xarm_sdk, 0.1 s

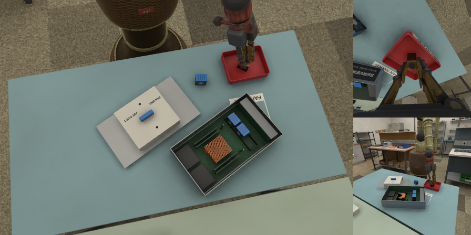R 492 289 51, 27 24 -93, -69 72 -2, 27. Camera 873 -80 914, -27 8 -96, 28 96 1
arm.set_servo_cartesian([492.5, 289.3, 50.7, -179.0, 21.4, -135.9])
arm.set_gripper_position(173)

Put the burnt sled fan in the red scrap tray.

arm.set_servo_cartesian([492.1, 289.3, 48.1, -179.2, 21.3, -135.9])
arm.set_gripper_position(264)
